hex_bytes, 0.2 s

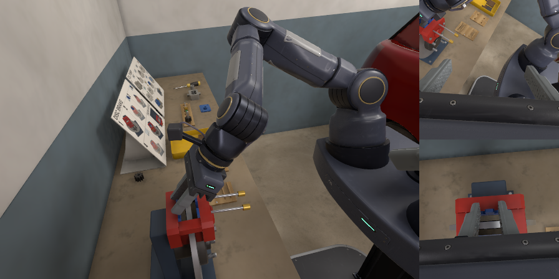R -94 374 330, -60 79 -10, -18 -1 98, 26. L 229 140 205, -25 63 74, 83 -24 49, 110. Base. Camera 1400, -4 56 83, 100 7 0

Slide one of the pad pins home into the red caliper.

84F80A795800800800C28800800800800800800000800800800
